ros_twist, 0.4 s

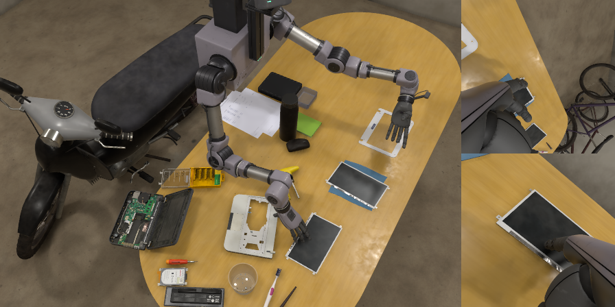R 479 -373 21, -26 -1 -96, 96 1 -26, 96, tips 15 -12 123, 29 133 108, 5 154 101, -19 137 105, -43 115 94. L 717 134 248, 11 -97 22, -21 20 96, 96, tips 15 12 123, 30 -143 97, 5 -99 125, -15 -98 122, -44 -122 86. Base. Camera 846 -1168 1695, -37 47 -80, 83 55 -6

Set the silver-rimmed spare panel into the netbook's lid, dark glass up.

right_twist: {linear: {x: 0.013, y: 0.003, z: 0.037}, angular: {x: 0.00, y: 0.00, z: 0.00}}
right_gripper: {position: 0.096}
right_thumb: {thumb_x: 0.000, thumb_y: 0.000, thumb_z: 0.000}
right_index: {index_x: 0.001, index_y: 0.009, index_z: -0.009}
right_middle: {middle_x: 0.000, middle_y: -0.005, middle_z: 0.004}
right_ring: {ring_x: 0.000, ring_y: 0.000, ring_z: 0.000}
right_little: {little_x: 0.000, little_y: 0.000, little_z: 0.000}
left_twist: {linear: {x: 0.000, y: 0.000, z: 0.000}, angular: {x: 0.00, y: 0.00, z: 0.00}}
left_gripper: {position: 0.096}
left_thumb: {thumb_x: 0.000, thumb_y: 0.000, thumb_z: 0.000}
left_index: {index_x: 0.000, index_y: 0.000, index_z: 0.000}
left_middle: {middle_x: 0.000, middle_y: 0.000, middle_z: 0.000}
left_ring: {ring_x: 0.000, ring_y: 0.000, ring_z: 0.000}
left_little: {little_x: 0.000, little_y: 0.000, little_z: 0.000}
cmd_vel: {linear: {x: 0.000, y: 0.000}, angular: {z: 0.000}}
